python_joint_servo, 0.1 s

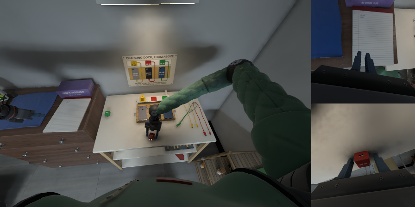R joints 79 27 -125 108 -82 51 92, 487 -15 818, -44 16 -89, -35 -94 0, 60. L joints 40 101 -65 120 -100 36 11, 568 620 1067, 46 -13 -88, -26 -96 1, 13. Torso joints 858. Base. Head -6 50. Camera 138 -2 1612, 63 -7 -77, -10 -99 0
right.servo_j([1.378, 0.474, -2.178, 1.892, -1.437, 0.884, 1.614])
right.gripper.move(0.060)
left.servo_j([0.702, 1.768, -1.141, 2.102, -1.754, 0.632, 0.185])
left.gripper.move(0.013)
torso.move(0.858)
base.move(0.000, 0.000, 0.000)
head.move(-0.105, 0.872)

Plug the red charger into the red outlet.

right.servo_j([1.377, 0.473, -2.178, 1.891, -1.435, 0.885, 1.613])
right.gripper.move(0.020)
